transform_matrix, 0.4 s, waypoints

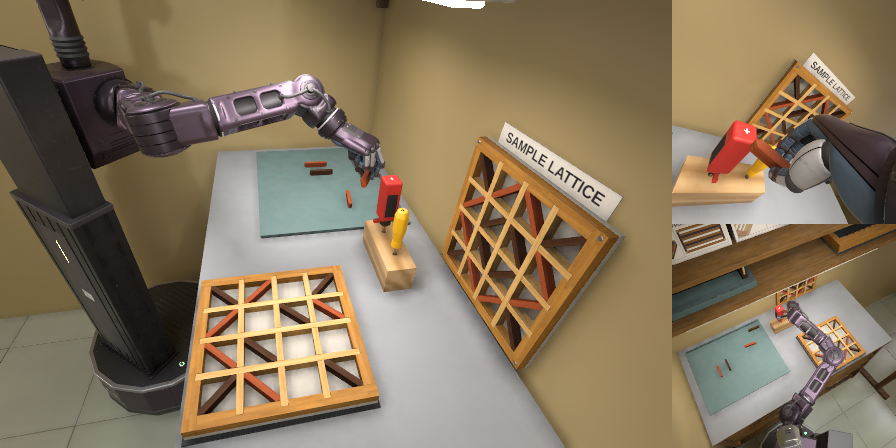R 175 -726 260, 9 -22 -97, 17 -96 23, 8, tips 13 28 104, 20 50 105, 6 49 105, -9 35 49, -18 34 44. Base. Camera -430 -956 614, 71 35 -61, 48 -88 5
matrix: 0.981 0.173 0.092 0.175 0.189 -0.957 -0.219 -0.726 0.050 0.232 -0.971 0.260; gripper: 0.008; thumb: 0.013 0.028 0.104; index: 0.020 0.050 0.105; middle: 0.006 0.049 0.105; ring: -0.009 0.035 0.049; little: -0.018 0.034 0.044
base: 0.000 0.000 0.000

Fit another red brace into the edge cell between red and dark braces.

matrix: 0.981 0.171 0.094 0.171 0.188 -0.958 -0.219 -0.729 0.052 0.232 -0.971 0.259; gripper: 0.000; thumb: 0.014 0.035 0.102; index: 0.019 0.048 0.104; middle: 0.005 0.046 0.104
base: -0.022 -0.026 -0.168
